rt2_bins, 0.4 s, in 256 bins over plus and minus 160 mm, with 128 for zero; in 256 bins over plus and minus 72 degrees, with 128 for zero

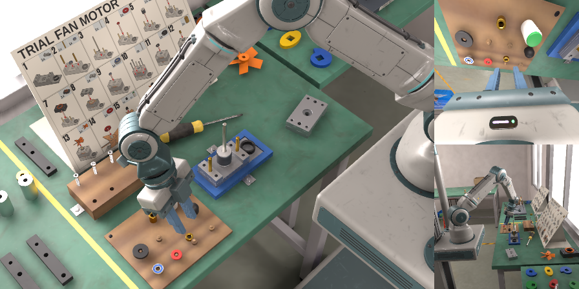R 334 402 67, -36 -10 -93, 28 -96 0, 29. Base. Camera -168 802 1117, 45 -43 -78, -69 -72 0

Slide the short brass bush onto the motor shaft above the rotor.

0 123 127 119 128 128 125 188 128 128 128
